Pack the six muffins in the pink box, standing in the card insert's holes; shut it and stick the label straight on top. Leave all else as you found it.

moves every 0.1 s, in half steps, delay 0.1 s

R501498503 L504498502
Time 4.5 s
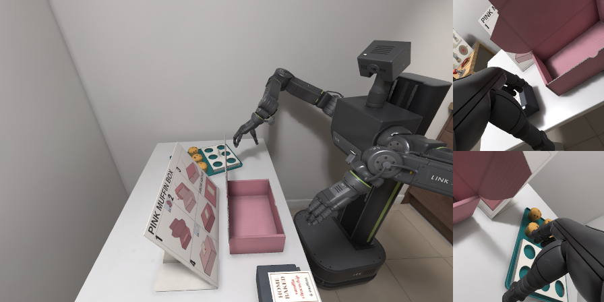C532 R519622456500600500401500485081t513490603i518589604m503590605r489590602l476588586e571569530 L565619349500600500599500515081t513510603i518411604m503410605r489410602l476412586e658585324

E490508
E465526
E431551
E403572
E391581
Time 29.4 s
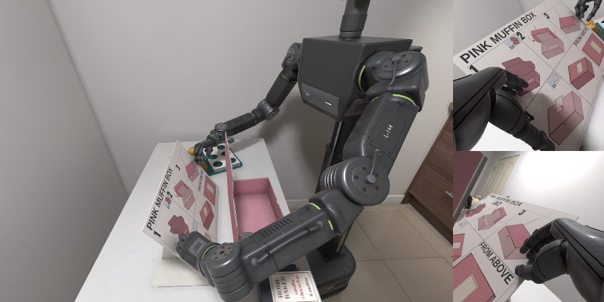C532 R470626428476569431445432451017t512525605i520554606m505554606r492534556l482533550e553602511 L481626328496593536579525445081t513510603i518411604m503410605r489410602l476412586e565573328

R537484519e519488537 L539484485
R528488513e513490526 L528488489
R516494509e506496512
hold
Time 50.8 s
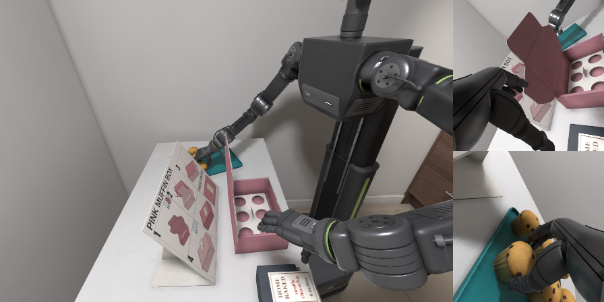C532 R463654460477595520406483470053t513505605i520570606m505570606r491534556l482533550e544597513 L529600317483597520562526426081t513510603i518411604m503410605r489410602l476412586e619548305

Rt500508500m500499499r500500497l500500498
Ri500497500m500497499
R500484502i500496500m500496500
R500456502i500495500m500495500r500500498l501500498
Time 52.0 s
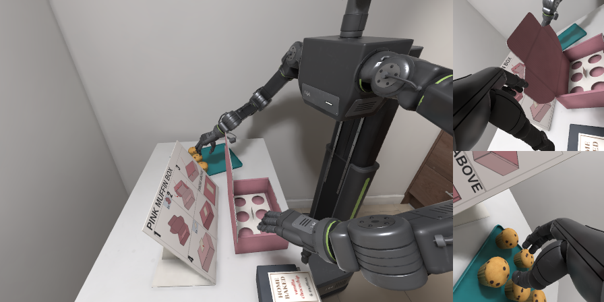C532 R471631455476595520406483469037t513515605i520564606m505564605r492534554l482533550e544593519 L529600317483597520562526426081t513510603i518411604m503410605r489410602l476412586e619548305

hold
Ri500501500
R498502504t500494500i500506500m500506500
R494508508t500489500i500512500m500511500
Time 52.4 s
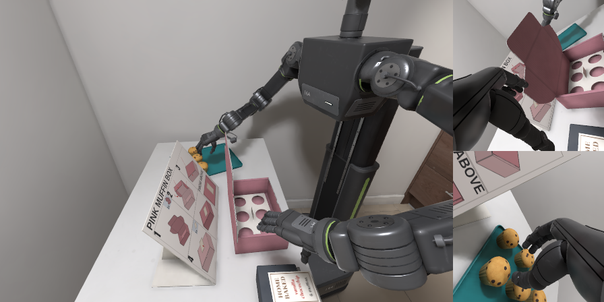C532 R471631455476595520406483469040t513513604i520565606m505566605r492534556l482533550e543593519 L529600317483597520562526426081t513510603i518411604m503410605r489410602l476412586e619548305

R488512512t500485500i500515500m500515500
R486514514m500511500
R486514514t500493500
R486516514
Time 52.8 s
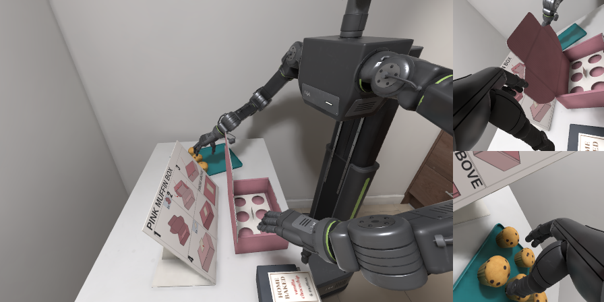C532 R469634457476595520406483469069t513499604i520580606m505580605r492534556l482533550e543592519 L529600317483597520562526426081t513510603i518411604m503410605r489410602l476412586e619548305

R486516512500502500500
R486514512
R486514512
R486514514
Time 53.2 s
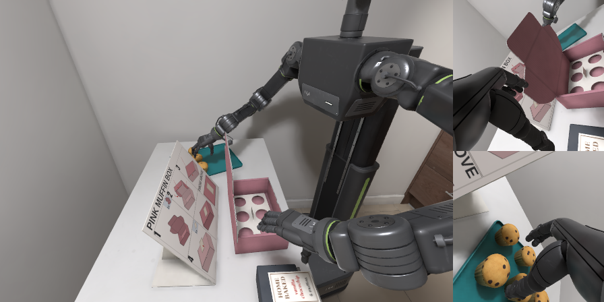C532 R466636459477595520406483470071t513497605i520580606m505581605r492534556l482533550e543592519 L529600317483597520562526426081t513510603i518411604m503410605r489410602l476412586e619548305

R486516512
R488518512
R492528510
R496542508
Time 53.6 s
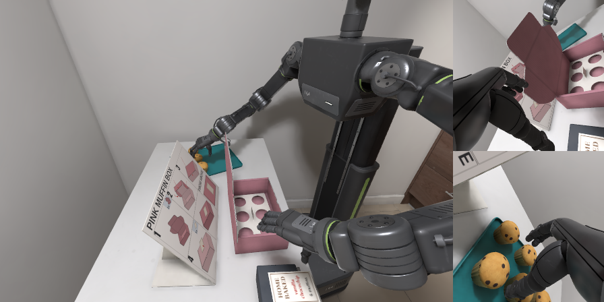C532 R464640460477595520406483470071t513497605i520580606m505581605r492534556l482533550e543593518 L529600317483597520562526426081t513510603i518411604m503410605r489410602l476412586e619548305

R498554504
R500560502
R502560502
R502560502
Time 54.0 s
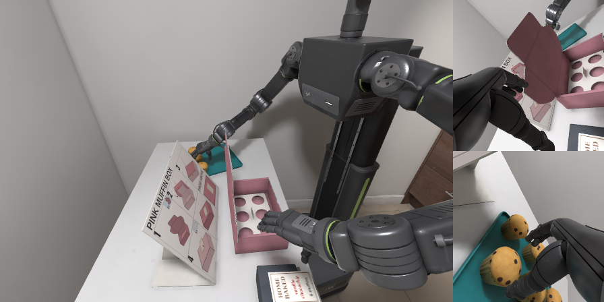C532 R464649460477595520406483470071t513497605i520580606m505581605r492534556l482533550e544595515 L529600317483597520562526426081t513510603i518411604m503410605r489410602l476412586e619548305

R502546502
hold
R502510500
hold
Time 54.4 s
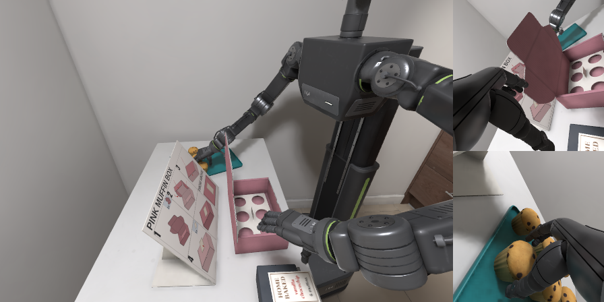C532 R464655460477595520406483470071t513497605i520580606m505581605r492534556l482533550e545597513 L529600317483597520562526426081t513510603i518411604m503410605r489410602l476412586e619548305

R502500502
hold
Rt500504500i500498500m500496500
Rt500509500i500492500m500491500
Rt500512500i500490500m500488500
Rt500511500i500490500m500488500
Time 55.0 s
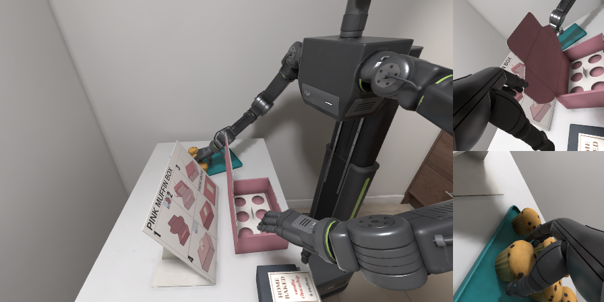C532 R464655460477595520406483470059t513503605i520575606m505574605r492534556l482533550e545597513 L529600317483597520562526426081t513510603i518411604m503410605r489410602l476412586e619548305

Rt500502500m500499500
Rt500504500i500501500m500499500r500500499l500500499
Rt500508500i500501500m500498499r500500497l500500498
Rl501500498
Ri499497500m500495499r500500497l501500498
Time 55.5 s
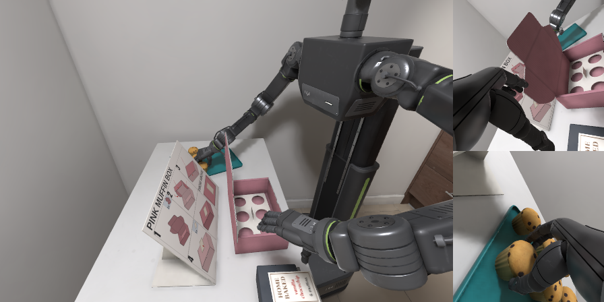C532 R464655460477595520406483470053t513507605i520573606m505572605r492534554l482533549e545597513 L529600317483597520562526426081t513510603i518411604m503410605r489410602l476412586e619548305

Ri499496500l501500498
Rr500500498l500500498
Rt500507500r500500498l500500498
Rr500500498l500500498
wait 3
Ri500497499m500495499r500501499l500501499
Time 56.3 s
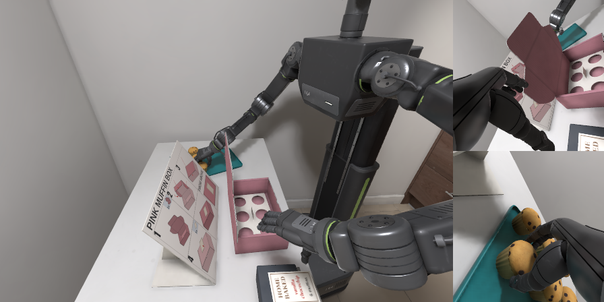C532 R464655460477595520406483470050t513509605i519571606m505570605r492533550l482533545e545597513 L529600317483597520562526426081t513510603i518411604m503410605r489410602l476412586e619548305

R502478502
R502450502e487484520
R502410502t500507499i500497500r499501499
R502382500
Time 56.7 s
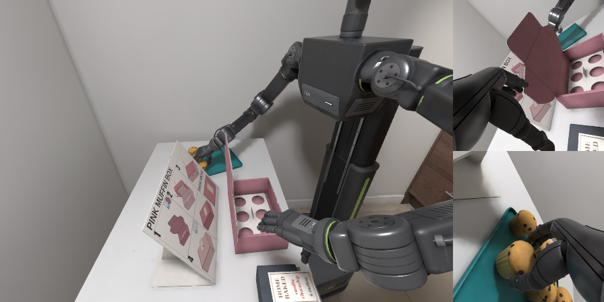C532 R464649461477595520406483470048t513509605i520570605m505569605r492534549l482534544e544595516 L529600317483597520562526426081t513510603i518411604m503410605r489410602l476412586e619548305

R522386487
R551414468500498500500
R588448457500494500500
R617472458500488500500
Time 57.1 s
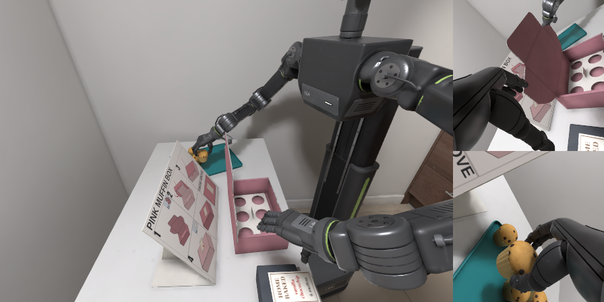C532 R470633457476595520406483469047t513510604i520570605m505569605r491535548l482534544e544593519 L529600317483597520562526426081t513510603i518411604m503410605r489410602l476412586e619548305

R635484465500482500500e545504528
R645490469500480500500t499508500i500496500m500494500r500501500e549500532
R647492471500478498500
R645492471500478498500
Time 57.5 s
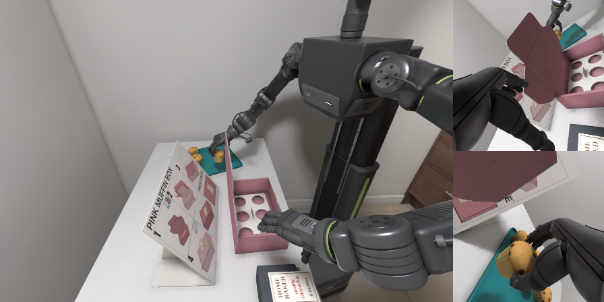C532 R492631451474595517410483460046t512510605i520569605m506568605r491535548l482534544e552593524 L529600317483597520562526426081t513510603i518411604m503410605r489410602l476412586e619548305

R637492463500478498500
R626492452500478498500e573534484
R604492435500478500500e569546458
R581494419500478500500
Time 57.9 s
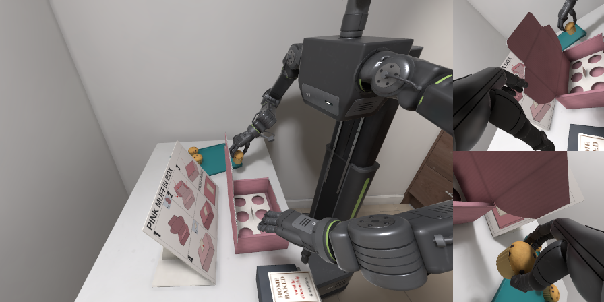C532 R513630443472595514416483449046t512510605i520568605m506568605r491536548l482534544e562597523 L529600317483597520562526426081t513510603i518411604m503410605r489410602l476412586e619548305

R553496400500480500500t501508499
R530498381500480500500
R511498366500480500500
R501498360498480500500
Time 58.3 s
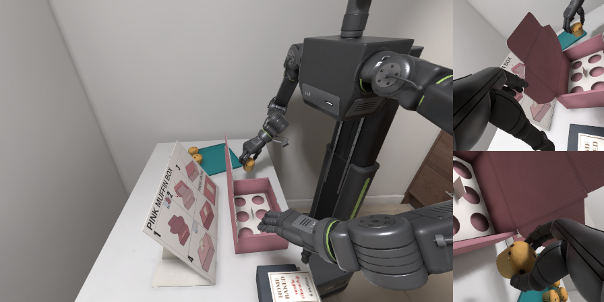C532 R520630425471595512422483440045t512510604i520568605m506568605r491536548l482534544e564606507 L529600317483597520562526426081t513510603i518411604m503410605r489410602l476412586e618548305

R497498356498480500500e464526373
R497496356498480498500e462514375
R497496354498480500500e462506375
R495496354498480500500
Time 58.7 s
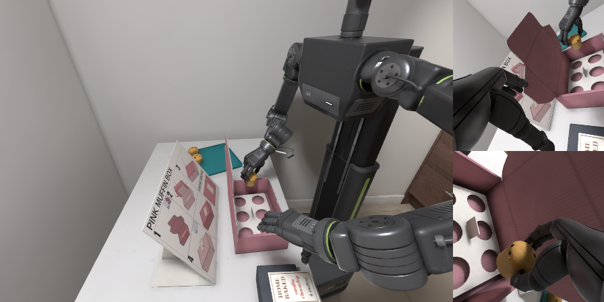C532 R519630404470595509428484432045t512511604i520568605m506568605r491536548l482534544e560609492 L529600317483597520562526426081t513510603i518411604m503410605r489410602l476412586e619548305

R495498354498480500500
R495498354498480500500e464478381
R493504366498480500500e446464394
R486514379498482500500e431454410
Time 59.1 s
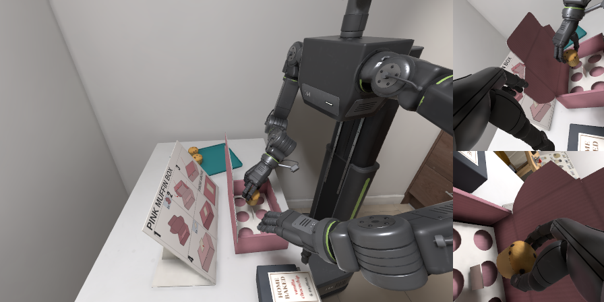C532 R518630377469595505437484424045t512511604i520568605m506568605r491536548l482534544e553606466 L529600317483597520562526426081t513510603i518411604m503410605r489410602l476412586e619548305

R473534413e428452438
R460556449496492498500e431456464
R463554481e448470486
R474536497e468482497
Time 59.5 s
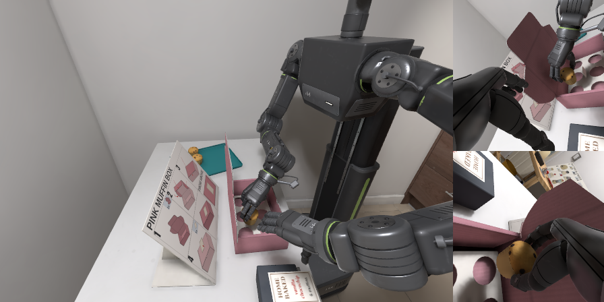C532 R513637364469595503442484421045t512511604i520568605m506568605r491536548l482534544e543599458 L529600317483597520562526426081t513510603i518411604m503410605r489410602l476412586e619548305

hold
hold
R500500504500500500500
hold
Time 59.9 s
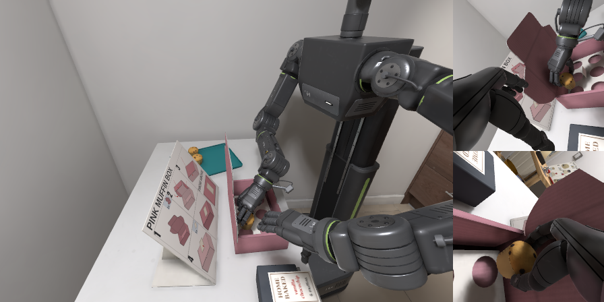C532 R512639365470595502442483421045t512511604i520568605m506568605r491536548l482534544e541599458 L529600317483597520562526426081t513510603i518411604m503410605r489410602l476412586e619548305

R502506504
R506526504e488494498
R510550506e480488495
R508566506e474482491
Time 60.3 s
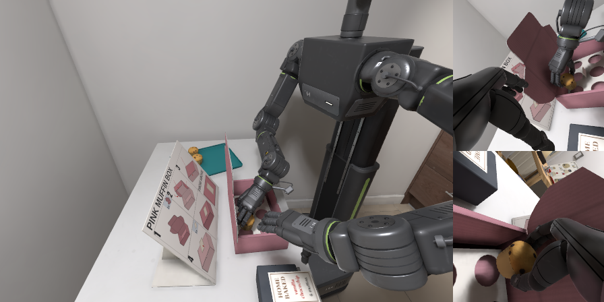C532 R512642365469595503442483420045t512511604i520568605m506568605r491536548l482534544e540598458 L529600317483597520562526426081t513510603i518411604m503410605r489410602l476412586e619548305

R504570506e478482487
R502560504t501507500m499495499e490488486
R502546502e500496486
R502526502
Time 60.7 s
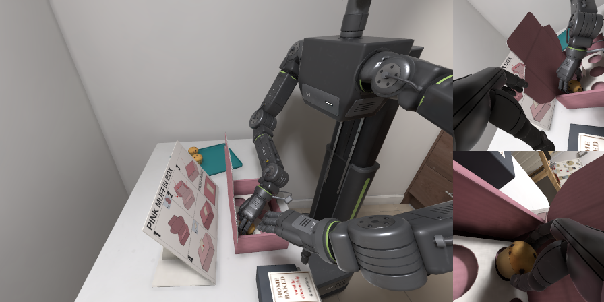C532 R512653365469595503442483421045t513511605i520568605m505567605r491536548l482534544e537596457 L529600317483597520562526426081t513510603i518411604m503410605r489410602l476412586e619548305

hold
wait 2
Rt500506499m500496499
Rt500503500i500499500m500498500
R500496502t500499500i500501500m500501500
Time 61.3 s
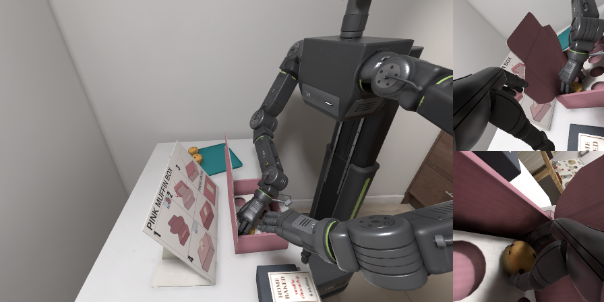C532 R512655365469595503442483421045t513510605i520568605m505567605r491536548l482534544e538596456 L529600317483597520562526426081t513510603i518411604m503410605r489410602l476412586e619548305

R500494502
R500492502t500499500i500502500m500502500
R502488502t500498500i500503500m500502500
R504464502t500496500i500504500m500504500
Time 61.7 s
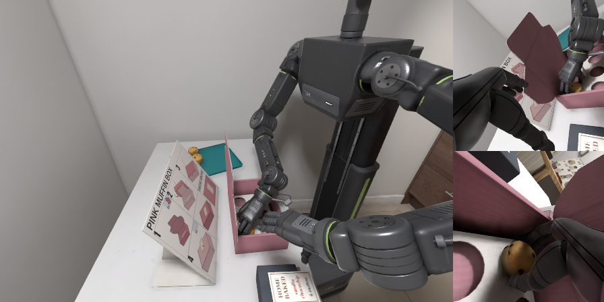C532 R512654365469595503442483421049t513508605i520571605m505570606r491536548l482534544e538596456 L529600317483597520562526426081t513510603i518411604m503410605r489410602l476412586e619548305

R508434504t500491500i500509500m500509500r500498502l500500502
R520406507t500491500i500509500m500510500r500498503l500499503
R534394515500502500500r500499502l500499502e477490519
R535408543498504500500r500500502l500500501e479496537
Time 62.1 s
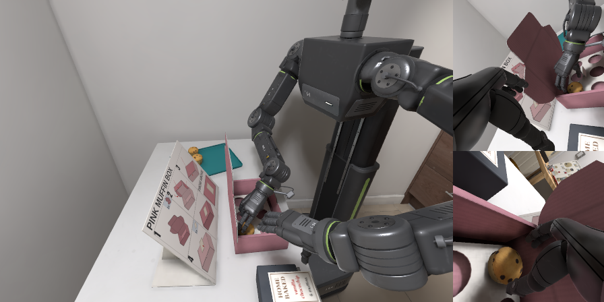C532 R515642366470595502441483421069t513499605i520580605m505580606r491534551l482533546e535595459 L529600317483597520562526426081t513510603i518411604m503410605r489410602l476412586e619548305

R527432575498508502500l500500501e482504561
R514462611498512500500r500500502e487512592
R506482632498516500500l501500501e492514612
R499494646498516500500r500500502l501500501e498510626
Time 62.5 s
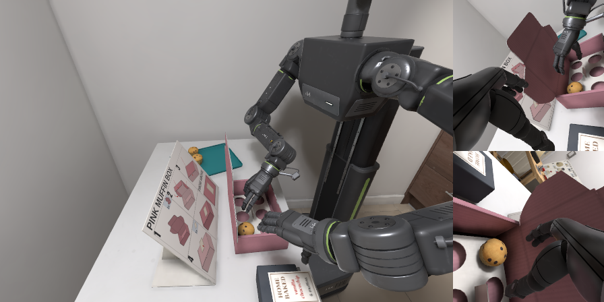C532 R518633380469595502437482424070t513498605i520581605m505581606r491534553l482533547e532596472 L529600317483597520562526426081t513510603i518411604m503410605r489410602l476412586e619548305

R497500650498518500500l500500501
R497500650496518500500r500500502l500500501e533510637
R497502650496518500500l500500501e561516640
R497502652496518502500e587514643
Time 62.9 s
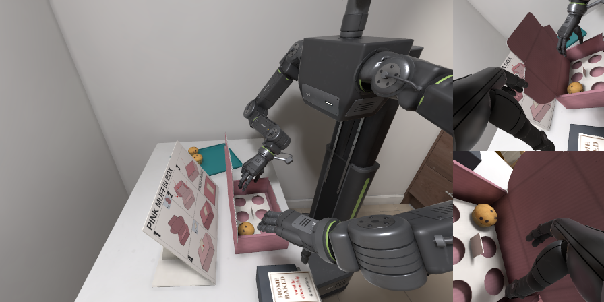C532 R517632404470595502430480431070t513498605i520581605m505581606r491534555l482533549e536598495 L529600317483597520562526426081t513510603i518411604m503410605r489410602l476412586e619548305

R495502652498518502500r500500501l501500501e595504639
R489502648498520502500e580482631
R483502642498522502500e556464620
R470502631496526502500e533450603
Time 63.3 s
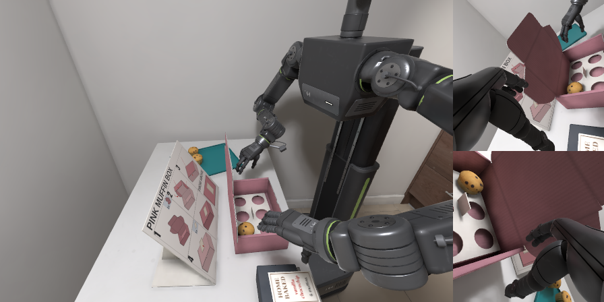C532 R516633428470595503424478439070t513498605i520581605m505581606r492534556l482533550e549596517 L529599317483597520562526426081t513510603i518411604m503410605r489410602l476412586e619548305

R456504619494530502500e519448587
R440504606492536502500e510454564
R427504596490542502500e504464546
R417504587490546502500e499474530
